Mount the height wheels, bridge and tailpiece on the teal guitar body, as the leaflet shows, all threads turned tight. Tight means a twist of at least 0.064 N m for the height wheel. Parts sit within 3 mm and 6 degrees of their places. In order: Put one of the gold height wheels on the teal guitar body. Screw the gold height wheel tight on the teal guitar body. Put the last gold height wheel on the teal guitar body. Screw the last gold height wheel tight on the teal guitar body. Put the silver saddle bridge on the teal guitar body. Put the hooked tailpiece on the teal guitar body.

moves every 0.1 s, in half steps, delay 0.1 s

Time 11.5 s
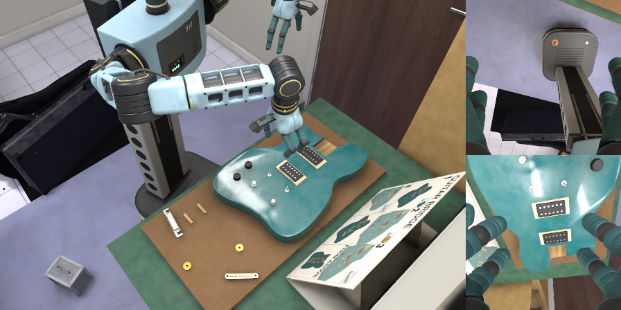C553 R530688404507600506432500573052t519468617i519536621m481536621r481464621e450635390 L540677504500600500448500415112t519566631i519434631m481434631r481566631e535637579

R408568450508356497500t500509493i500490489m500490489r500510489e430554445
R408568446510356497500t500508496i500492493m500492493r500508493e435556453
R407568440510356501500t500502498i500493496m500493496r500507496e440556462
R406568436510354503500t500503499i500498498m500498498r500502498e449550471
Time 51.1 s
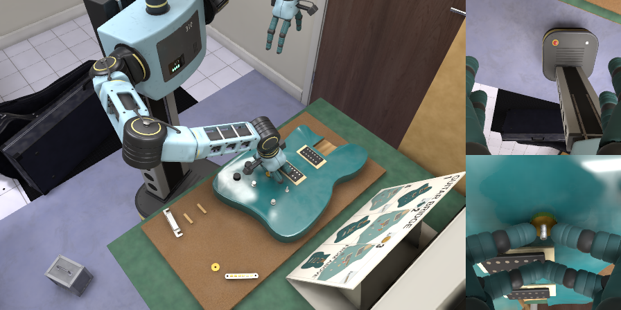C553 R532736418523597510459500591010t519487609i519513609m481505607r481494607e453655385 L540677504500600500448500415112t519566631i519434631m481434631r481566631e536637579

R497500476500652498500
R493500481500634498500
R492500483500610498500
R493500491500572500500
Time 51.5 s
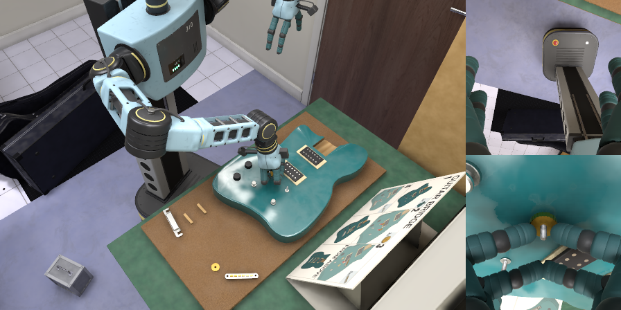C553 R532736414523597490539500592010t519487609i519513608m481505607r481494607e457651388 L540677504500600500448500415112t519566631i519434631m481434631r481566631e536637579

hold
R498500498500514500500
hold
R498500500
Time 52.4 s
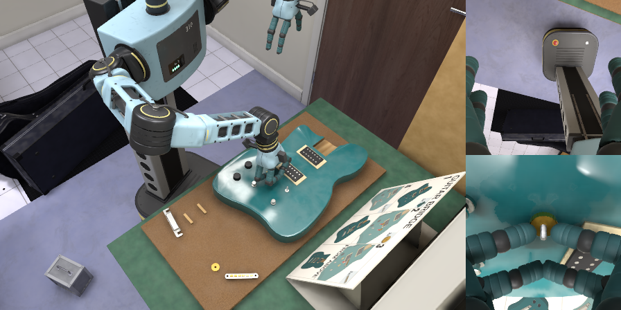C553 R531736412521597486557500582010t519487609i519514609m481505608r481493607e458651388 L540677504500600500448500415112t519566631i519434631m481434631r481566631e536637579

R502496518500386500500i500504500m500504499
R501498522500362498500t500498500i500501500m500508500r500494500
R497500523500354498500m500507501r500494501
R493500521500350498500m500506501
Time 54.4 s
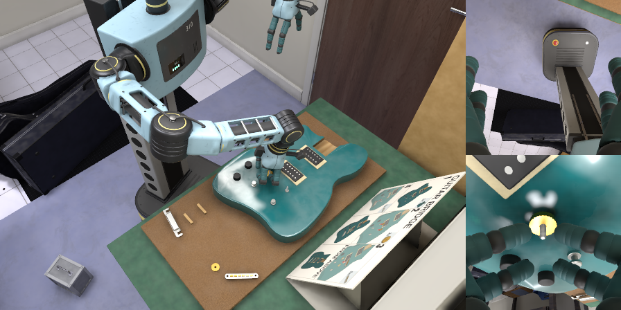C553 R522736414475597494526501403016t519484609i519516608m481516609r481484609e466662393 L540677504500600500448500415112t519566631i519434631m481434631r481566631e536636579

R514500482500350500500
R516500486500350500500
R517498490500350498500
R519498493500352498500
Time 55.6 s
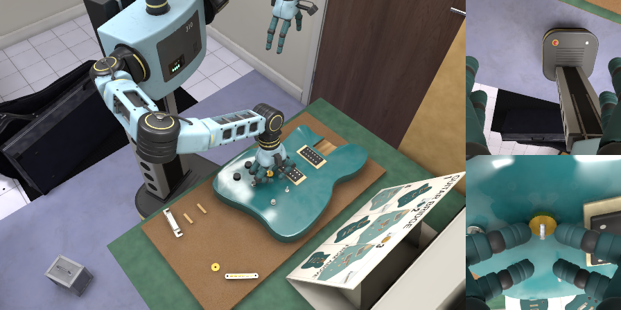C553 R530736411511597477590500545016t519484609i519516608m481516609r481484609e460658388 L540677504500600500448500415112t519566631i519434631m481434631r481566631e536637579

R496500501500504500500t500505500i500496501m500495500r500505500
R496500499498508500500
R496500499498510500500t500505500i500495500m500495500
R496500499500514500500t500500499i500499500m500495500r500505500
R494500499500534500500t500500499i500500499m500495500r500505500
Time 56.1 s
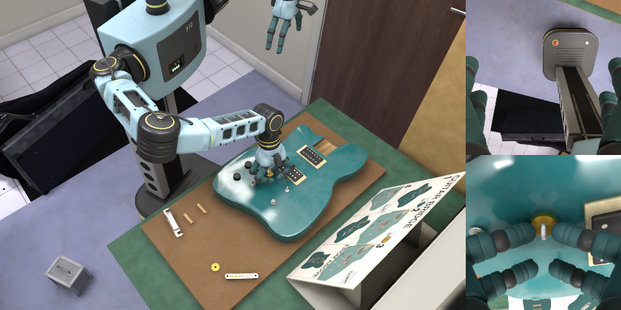C553 R529736411510597476591500541011t519487610i519514610m481511609r481488609e460658389 L540677504500600500448500415112t519566631i519434631m481434631r481566631e536637579

R490502497500560500500m500495500r500505500
R482500499500596500500m500495500r500505500
R478500501500624498500t500501500i500497499m500499499r500501499
R475500506498644498500t500505498i500492496m500495496r500505496
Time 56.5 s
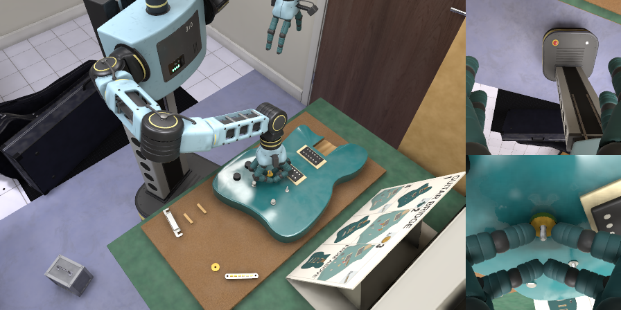C553 R527736410501597475600500505011t519487609i519514609m481507610r481493609e463659390 L540677504500600500448500415112t519566631i519434631m481434631r481566631e536637579

R475500510498652500500t500507495i500489493m500491492r500509492
R478500513500654500500t500508494i500488491m500490491r500509492e523512517
R482502517500654500500i500487491m500491493
R485500520500654500500
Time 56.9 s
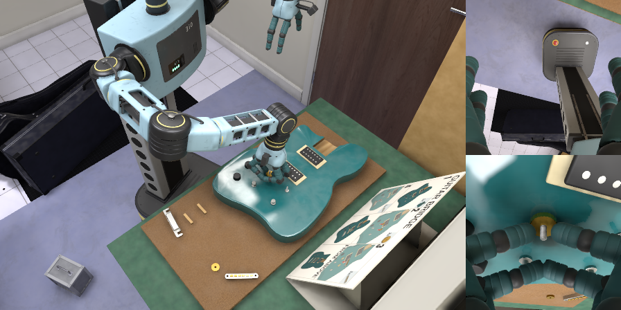C553 R523736412482597482570500428011t519487609i519514609m481505608r481494607e466661393 L540677504500600500448500415112t519566631i519434631m481434631r481566631e536637579

R489500524500654500500r500508494
R495500525500654500500
R501500524500654500500
R505500523500654500500
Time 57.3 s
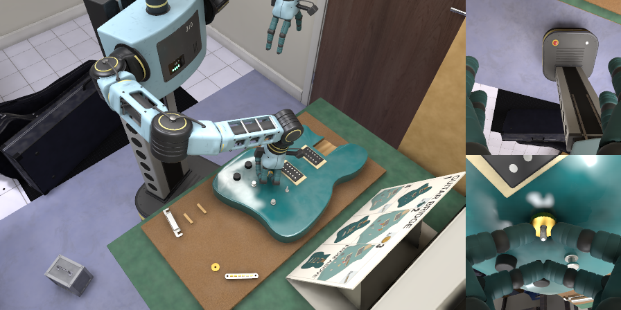C553 R522736416475597502490500401011t519487609i519514609m481505608r481495607e465664392 L540677504500600500448500415112t519566631i519434631m481434631r481566631e536637579

R511500521500654500500e475502481
R514500516500654500500e471496478
R518500514500654500500e466494476
R519500507502654500500e462492475
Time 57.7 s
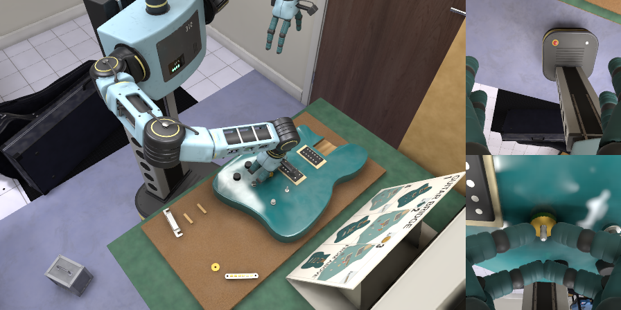C553 R524736420486597520417500444011t519487609i519514609m481505608r481495607e460664388 L540677504500600500448500415112t519566631i519434631m481434631r481566631e536637579

R521500503502654500500e462488477
R522500497502654500500e469482482
R521500493502656500500
R518500487500656500500
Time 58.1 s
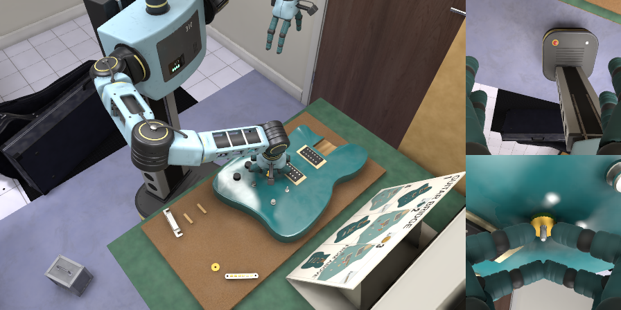C553 R529736421507597524404500527011t519487609i519513609m481505608r481495607e454661385 L540677504500600500448500415112t519566631i519434631m481434631r481566631e536637579

R516500484500654498500
R511500480500654498500
R507500479500654498500
R501500476502654498500
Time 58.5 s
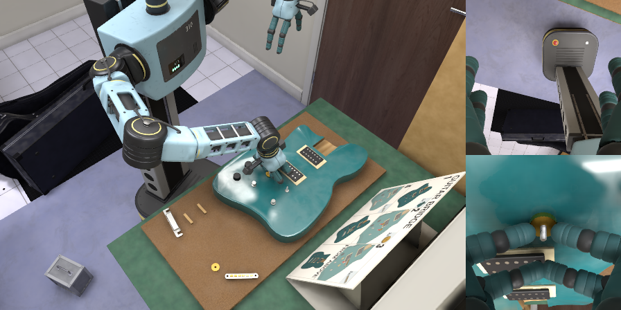C553 R532736418523597510459501591011t519487609i519513609m481505608r481495607e453656385 L540677504500600500448500415112t519566631i519434631m481434631r481566631e536637579

R497500476502652498500e527474520
R493500479500634498500e527478520
R492500483500610500500e527482520
R493500491500570500500e520496513
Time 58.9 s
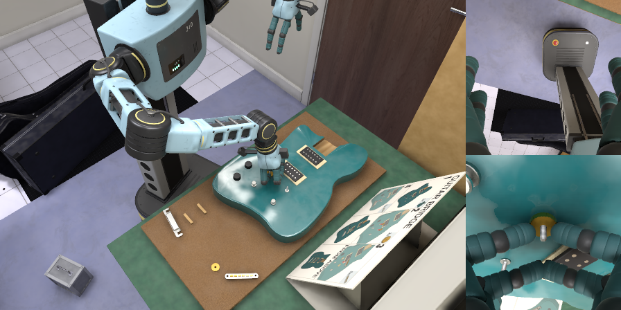C553 R532736414524597490539500592011t519487609i519513609m481505608r481495607e457652387 L540677504500600500448500415112t519566631i519434631m481434631r481566631e536637579

R495500495500538500500e511496509
hold
hold
hold
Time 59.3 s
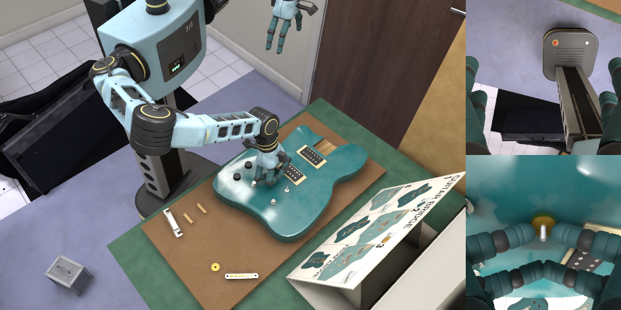C553 R531736412520597485559500581011t519487609i519513609m481505608r481495607e458651389 L540677504500600500448500415112t519566631i519434631m481434631r481566631e536637579

hold
R498498500500496500500t500504497i500493496m500496497r500504497
R498498502500486500500t500501500i500501500m500501500r500500499
R501496508500446500500t500498500i500502500m500502500r500498500
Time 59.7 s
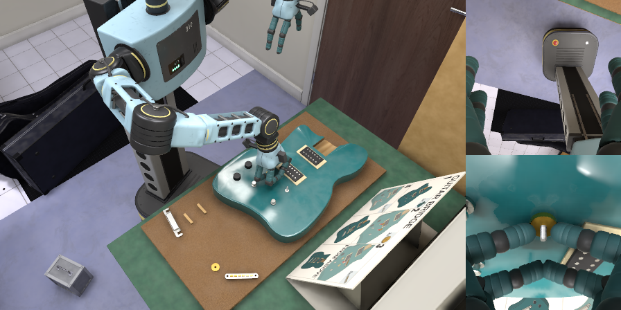C553 R532736413521597486558500582011t519487609i519513609m481506608r481494607e458651388 L540677504500600500448500415112t519566631i519434631m481434631r481566631e536637579

R502498516500402500500t500495500i500505500m500504500r500496500
R503498520500370500500i500503500
R499498522500356498500t500499500m500508500r500492501
R495498523500352498500m500507501
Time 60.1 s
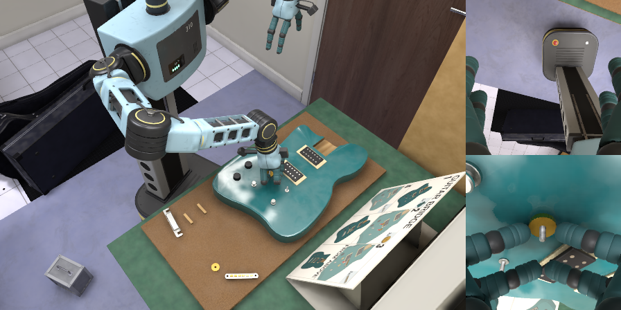C553 R532736416525597500499500600018t519482609i519517609m481510608r481490608e454654386 L540677504500600500448500415112t519566631i519434631m481434631r481566631e535637579

R491500521500350498500m500506501
R487500520502350498500
R484498516502350500500e508530501
R480498513502350500500e517522508
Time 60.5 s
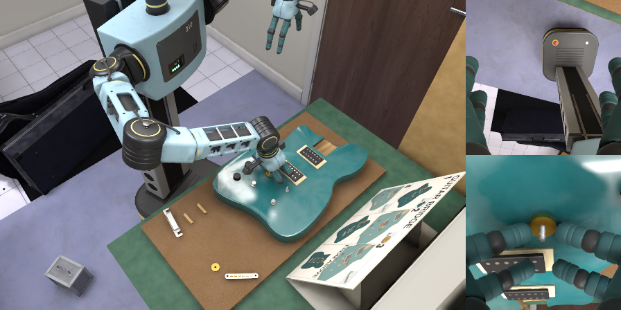C553 R530736419516597519425500566017t519484609i519517609m481516609r481484609e453659384 L540677504500600500448500415112t519566631i519434631m481434631r481566631e535637579

R477498509502350500500
R475500506502348500500
R476498501502348500500r500499500
R475498495500348500500
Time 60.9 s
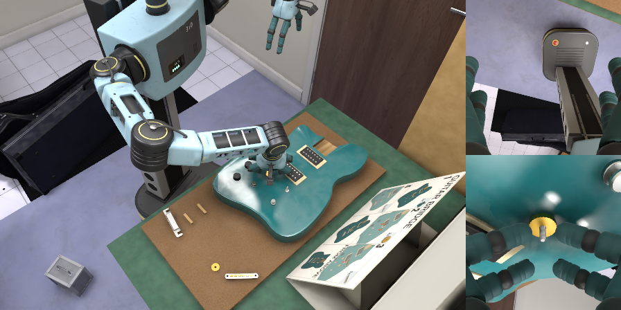C553 R526736421496597525401500487017t519484609i519517609m481516609r481484609e457663386 L540677504500600500448500415112t519566631i519434631m481434631r481566631e535637579

R477498491500350500500
R480500487500350500500
R484500484500350500500e532496526
R487500480500350500500
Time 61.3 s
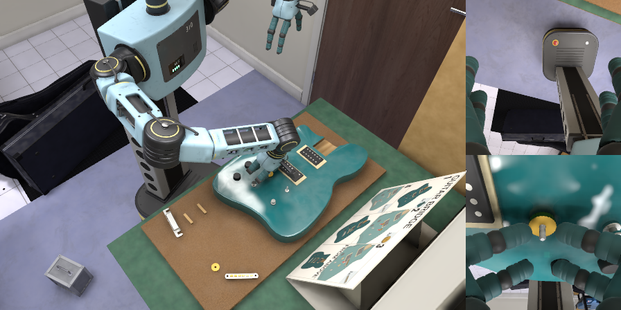C553 R523736418479597514445500417017t519484609i519517609m481516609r481483609e463664390 L540677504500600500448500415112t519566631i519434631m481434631r481566631e535637579

R491498479500350500500
R497498476500350500500
R501498478500350500500
R507498479500350500500
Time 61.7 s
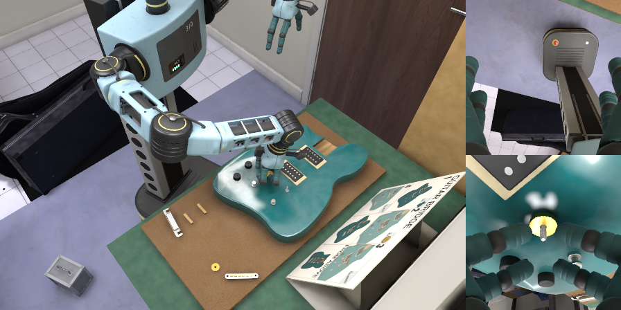C553 R522736414476597493526500403017t519484609i519517609m481516609r481483609e466663393 L540677504500600500448500415112t519566631i519434631m481434631r481566631e536636579

R509498481500350500500
R514498484498352500500e495484497
R516500488498352500500e489482491
R519500493498350500500e484484488
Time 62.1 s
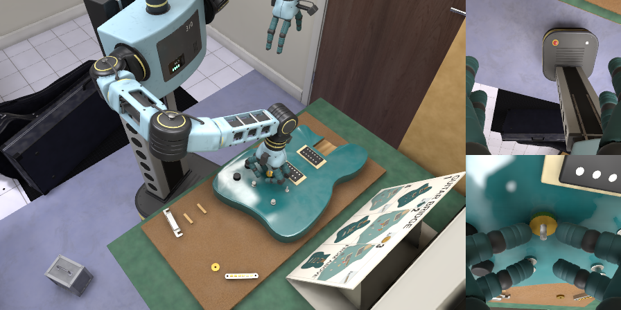C553 R525736411489597477590500456017t519484609i519517609m481516609r481483609e465660392 L540677504500600500448500415112t519566631i519434631m481434631r481566631e536636579

R520500495500354500500e477490483
R518498499500370500500e477494483
R514500502500394500500e478494485
R508500503500430500500
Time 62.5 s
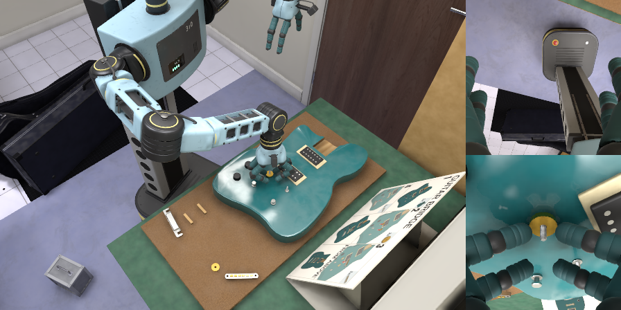C553 R529736411508597475596500530017t519484609i519517609m481516609r481483609e461658389 L540677504500600500448500415112t519566631i519434631m481434631r481566631e536636579

hold
hold
hold
hold
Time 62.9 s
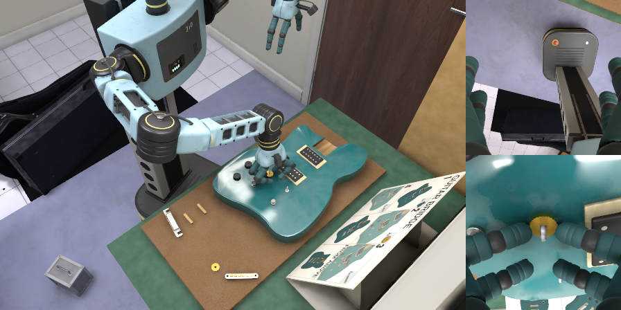C553 R530736411511597477590500544017t519484609i519517609m481516609r481483609e460658388 L540677504500600500448500415112t519566631i519434631m481434631r481566631e536637579

hold
R498498500500504500500t500505500i500495500m500495500r500505500
R496498501500506500500
R496498501500510500500t500505500i500495500
R496498501500514500500t500499500i500495500m500495500r500505500
R494500499500534500500t500499499i500499499m500495500r500505500
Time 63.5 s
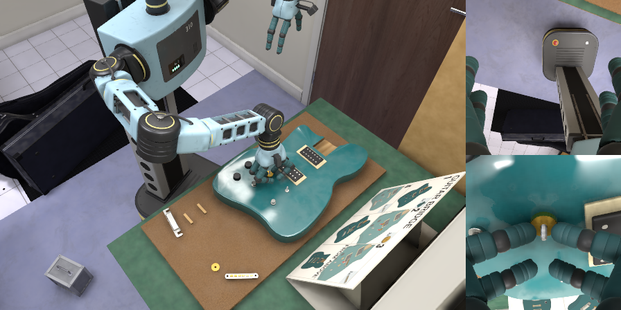C553 R529736411510597477591500541010t519487610i519514610m481511609r481488609e460658389 L540677504500600500448500415112t519566631i519434631m481434631r481566631e536637579

R490500497500560500500m500495500
R482500499500596500500m500495500r500505500
R478500499500624500500i500499499m500498500r500503500
R474500504498642500500t500503499i500494497m500497498r500503498
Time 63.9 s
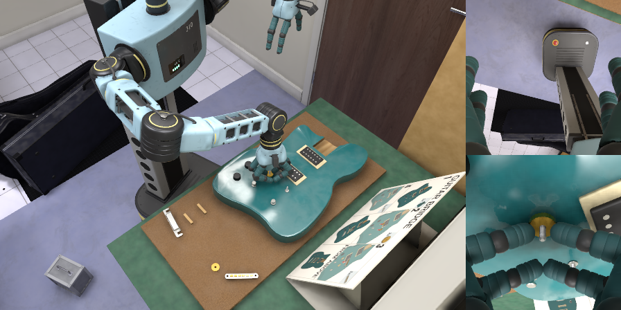C553 R528736410501597475600500505011t519486609i519513610m481506609r481493609e463659391 L540677504500600500448500415112t519566631i519434631m481434631r481566631e536637579

R475500508498650500500t500506497i500490494m500494494r500506494
R478500513498654500500t500508494i500487491m500491491r500509491
R480502517500654500500t500507495r500508493
R485502520500654500500m500492494r500508494e507514505
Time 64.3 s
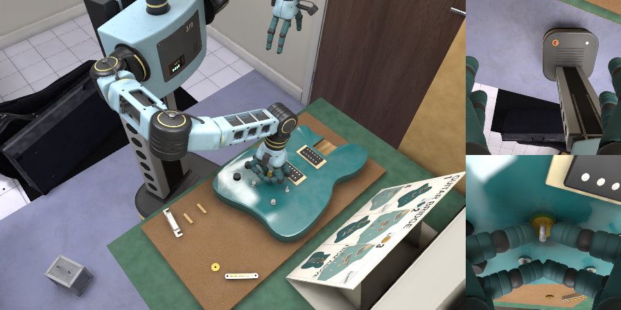C553 R524736412481597482570500429010t519487609i519513609m481505607r481494607e466662393 L540677504500600500448500415112t519566631i519434631m481434631r481566631e535637579

R489502522500654500500e498510498
R493502523498654500500
R497502525498654500500
R503502524500654500500
